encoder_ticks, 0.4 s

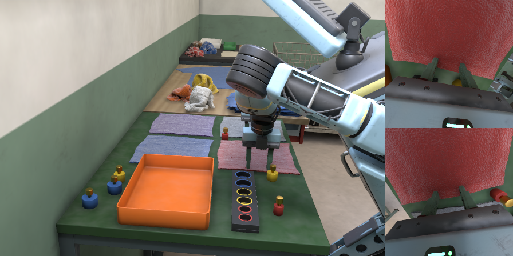R joints 92 70 -62 138 85 -93 153, 360 -275 19, 1 7 -100, 100 5 1, 49. L joints 145 1 -113 114 -77 58 18, 347 -53 18, 0 -6 -100, -100 -5 0, 51. Torso joints 336. Base. Camera 391 1072 530, 14 -93 -33, -99 -16 2
3098,2841,1343,3618,3013,986,3785,49,3697,2060,761,3346,1170,2706,2257,51,336,0,0,2048

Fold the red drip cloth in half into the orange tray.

3089,2841,1338,3617,3002,993,3783,49,3692,2057,756,3344,1164,2702,2260,51,336,0,0,2048
